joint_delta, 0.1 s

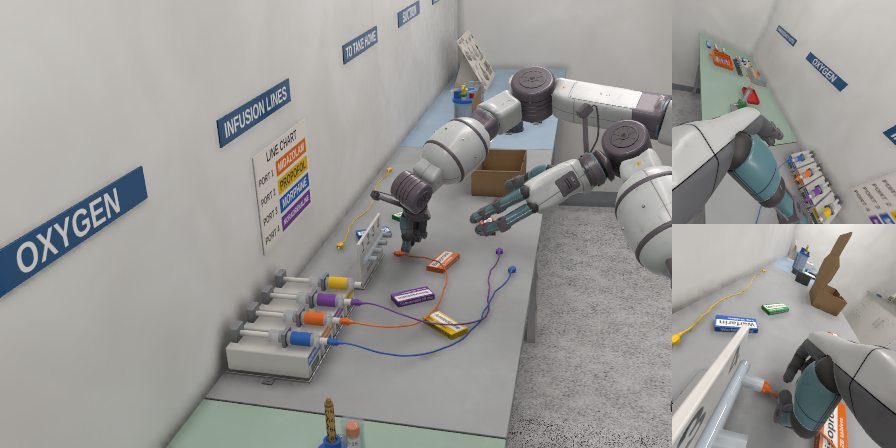R joints 130 30 -124 79 -97 94 -22, 842 -301 27, 15 -3 -99, -31 -95 -2, 5, tips 24 40 133, 26 77 136, 9 55 93. L joints 83 64 -27 144 43 -98 143, 638 268 380, 75 -49 -44, -46 -87 18, 119, tips 21 13 152, 30 -130 154, 6 -130 154. Torso joints 411. Base. Camera 720 1641 907, 15 -91 -38, -99 -14 -7

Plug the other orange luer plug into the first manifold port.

R477475513431543529511499t500500500i500500500m500500500 L500500501500501501500500 B500500500
